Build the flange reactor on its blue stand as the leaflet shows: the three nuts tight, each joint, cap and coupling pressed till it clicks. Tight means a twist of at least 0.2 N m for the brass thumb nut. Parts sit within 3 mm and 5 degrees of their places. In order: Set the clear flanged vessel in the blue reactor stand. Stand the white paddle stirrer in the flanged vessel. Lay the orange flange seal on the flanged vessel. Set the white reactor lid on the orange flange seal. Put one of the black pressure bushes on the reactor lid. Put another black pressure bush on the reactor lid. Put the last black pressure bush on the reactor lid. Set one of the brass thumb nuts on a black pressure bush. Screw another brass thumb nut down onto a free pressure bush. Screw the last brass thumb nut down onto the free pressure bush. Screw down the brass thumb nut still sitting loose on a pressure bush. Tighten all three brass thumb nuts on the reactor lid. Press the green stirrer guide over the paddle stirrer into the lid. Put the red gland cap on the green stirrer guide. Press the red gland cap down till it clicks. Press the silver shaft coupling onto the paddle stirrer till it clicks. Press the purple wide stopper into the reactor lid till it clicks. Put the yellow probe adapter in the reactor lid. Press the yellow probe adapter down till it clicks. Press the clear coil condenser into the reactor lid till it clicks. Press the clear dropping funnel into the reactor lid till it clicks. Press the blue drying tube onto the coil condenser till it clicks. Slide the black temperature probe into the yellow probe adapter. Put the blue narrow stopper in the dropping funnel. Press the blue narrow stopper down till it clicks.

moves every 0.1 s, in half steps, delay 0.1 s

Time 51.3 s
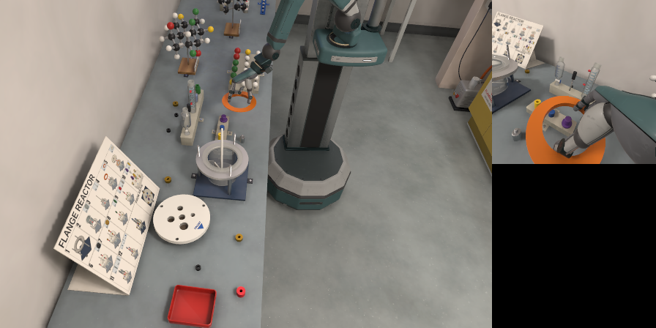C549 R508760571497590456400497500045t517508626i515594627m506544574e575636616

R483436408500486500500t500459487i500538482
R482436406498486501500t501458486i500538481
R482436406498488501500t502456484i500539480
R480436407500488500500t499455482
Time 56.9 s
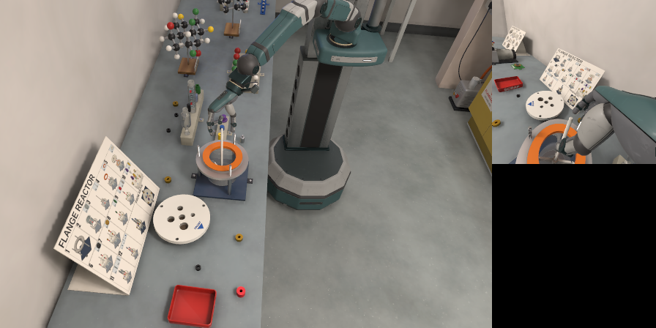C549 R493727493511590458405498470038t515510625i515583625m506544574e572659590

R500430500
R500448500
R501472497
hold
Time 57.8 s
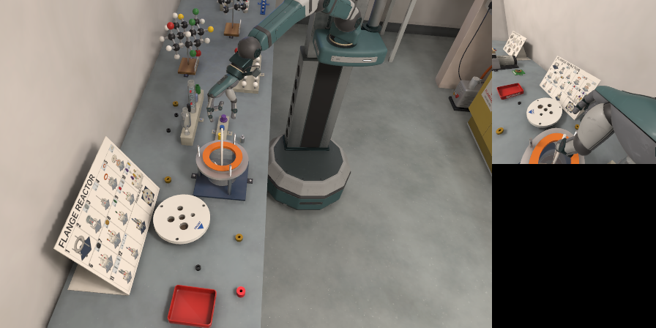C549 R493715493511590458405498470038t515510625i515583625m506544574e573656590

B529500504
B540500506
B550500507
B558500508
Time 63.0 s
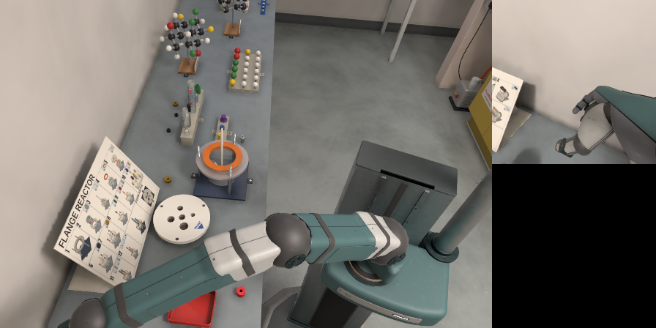C549 R410715284492590458401498513038t515510625i515583625m506544574e523656337

B531499490
B526500492
B520500494
B514500495
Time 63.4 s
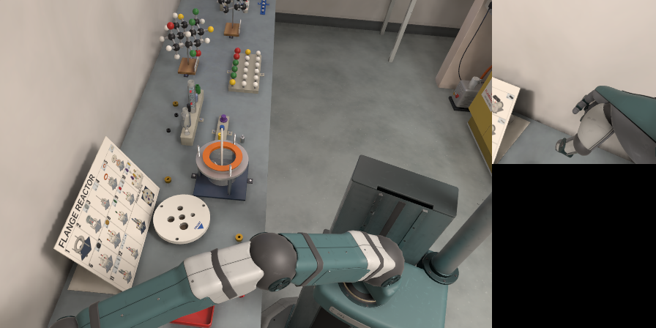C549 R402716278491590458401498516038t515510625i515583625m506544574e518656328

B508500495
hold
hold
hold
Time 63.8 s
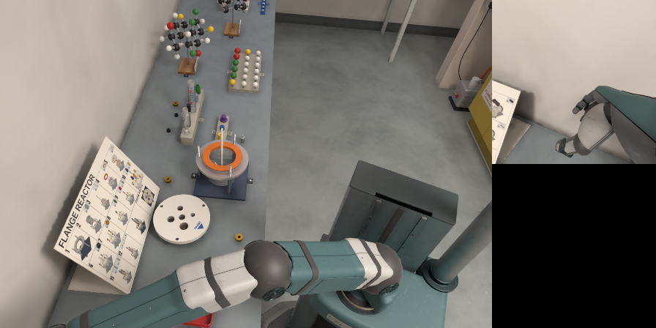C549 R400715277491590458401498517038t515510625i515583625m506544574e517656327

hold
hold
hold
R502500504
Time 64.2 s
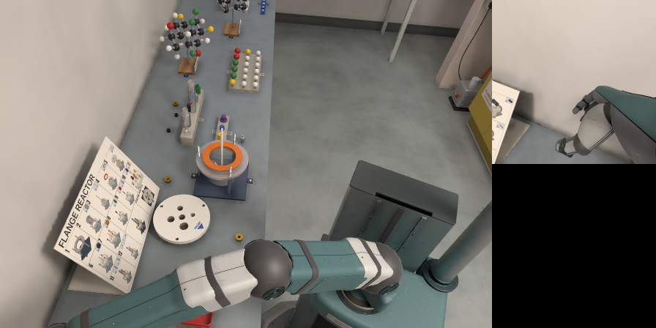C549 R400715277491590458401498517038t515510625i515583625m506544574e517656327

R509508523500504500500
R519516548499506502500
R531526574497510500500
R538530594497514500500
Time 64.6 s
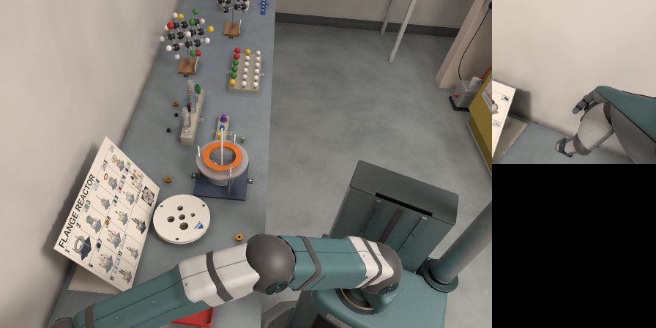C549 R403718284489590458402497520038t515510625i515583625m506544574e520649331

R541536602497516500500
R540536603497516500500
R540536603497516500500
R540534603499516502500
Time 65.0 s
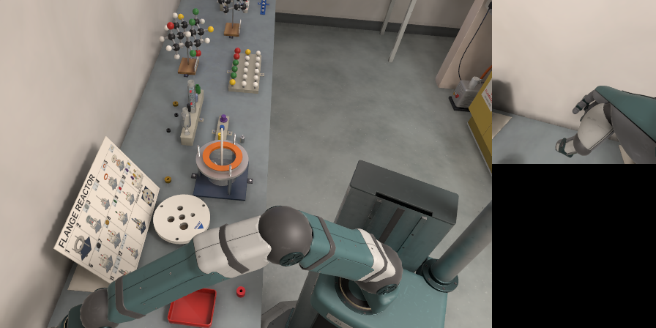C549 R411725305483589457405497531038t515510625i515583625m506544574e526640339

R542536605499518502500
R542536605498518499500
R540536606498518499500
R539536605499520502500
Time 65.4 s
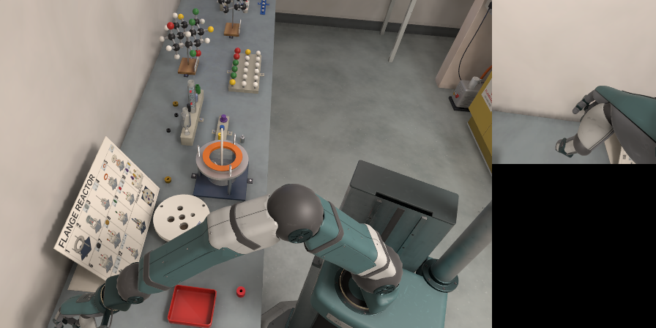C549 R419732326477588458410497543038t515510625i515583625m506544574e529636347

R540536603499520502500
R542536605499520502500
R542536605499520502500
R542536605499522502500
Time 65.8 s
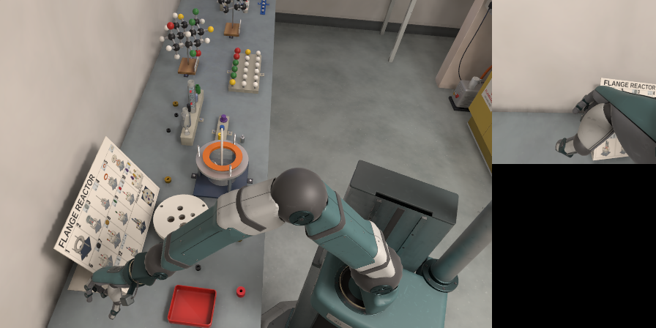C549 R427740347470587461417497556038t515510625i515583625m506544574e531634354

R542536605497522500500
R543536606499522502500
R543536606499522502500
R543536606499522502500
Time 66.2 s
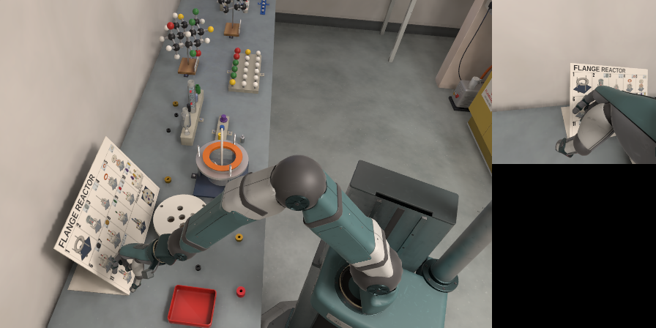C549 R435747368463586465427496568038t515510625i515583625m506544574e531635362

R542536605499524502500
R542536605499524502500
R542536605499524502500
R544536605499524502500
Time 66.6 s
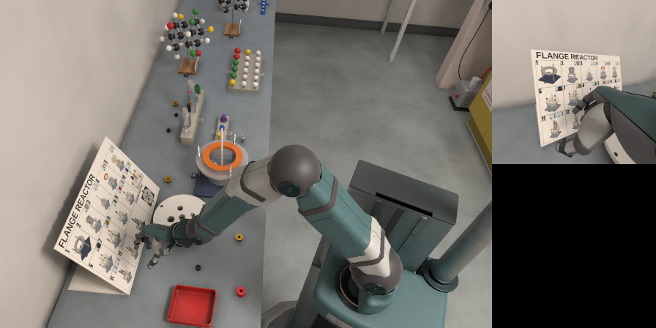C549 R443754389456585470439497579038t515510625i515583625m506544574e530638371

R544536605500524503500
R543534606500524503500
R543536606500524503500
R543536603500524503500
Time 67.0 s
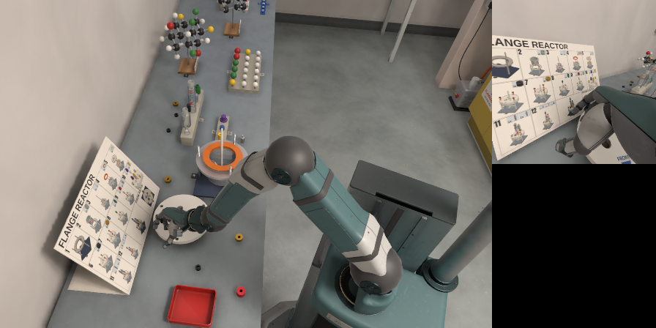C549 R452762411450584477454497588038t515510625i515583625m506544574e530643382

R544536602500522503500
R542534598499522502500
R537528582499518502500
R527520560502512501500
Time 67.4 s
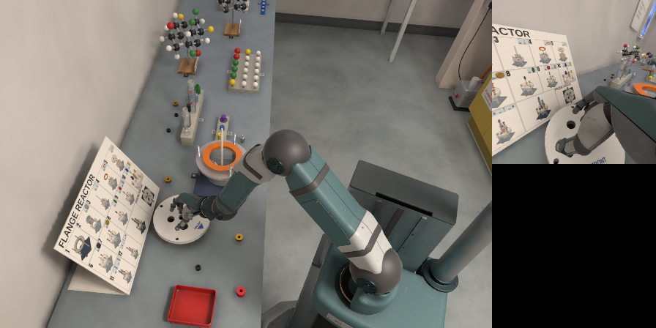C549 R459769431446583485468497595038t515510625i515583625m506544574e530649392

R515510534502506501500
hold
hold
hold
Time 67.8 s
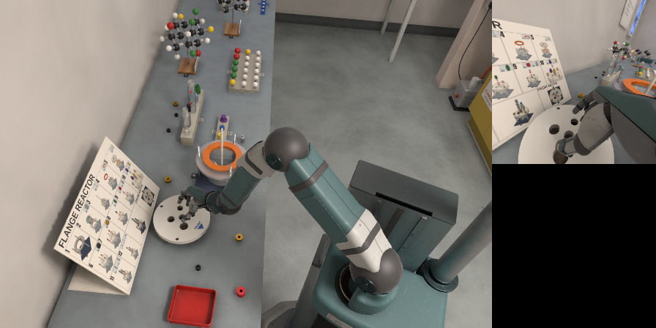C549 R462771437445582487472496596038t515510625i515583625m506544574e531651394

R499516504
R496534510498500499500
R495548512500500497500
R496552510
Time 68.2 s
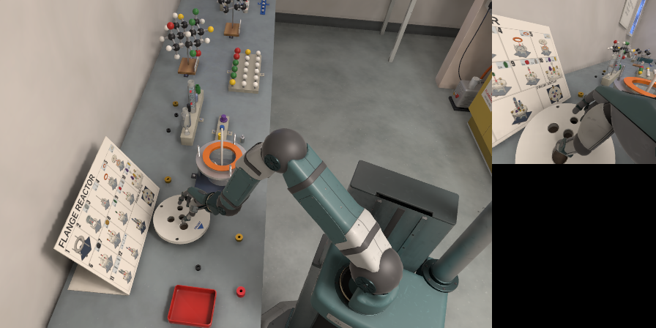C549 R461775438445583487472497596038t515510625i515583625m506544574e528655396

R498548506
R500538503
R502522501
hold
